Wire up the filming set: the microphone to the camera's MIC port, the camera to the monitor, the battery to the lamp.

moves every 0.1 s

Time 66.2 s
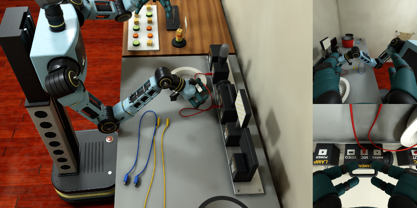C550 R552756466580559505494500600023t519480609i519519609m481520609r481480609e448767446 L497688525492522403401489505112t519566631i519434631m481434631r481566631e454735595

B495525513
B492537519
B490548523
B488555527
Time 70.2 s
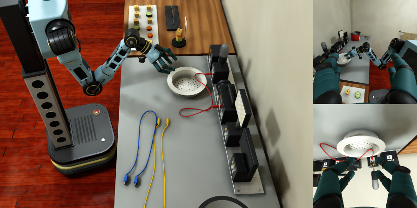C550 R515753510576563486522495598042t519473631i519531632m481531632r481468632e422773503 L469688597511522403401489487112t519566631i519434631m481434631r481566631e414735656

R473500429502526503500t500506500i500488500m500488500r500512500
R474500429502526503500t500504499i500494499m500494499r500506499
R474500429502526503500r500503499
R474500429502527503500t500507498i500491497m500491497r500510497
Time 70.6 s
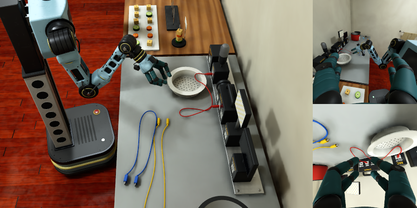C550 R507754487568566468547494588025t519480631i519521631m481522631r481478631e419774500 L469688597511522403401489487112t519566631i519434631m481434631r481566631e414735656

R474501429502527503500t500501500i500497499m500497499r500503499
R475501429503527503500t500507498i500488496m500488496r500512496
R475501429502526502500t500497501i500502501m500502501r500498501
R475501428502526503500
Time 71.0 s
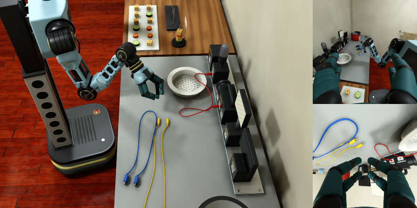C550 R499754465555569453570493571013t519485630i519514629m481514629r481486629e420774497 L469688597511522403402489487112t519566631i519434631m481434631r481566631e414735656

R475502428502526503500
R475502428502526503500
R475502428502526502500
R475503428502526502500
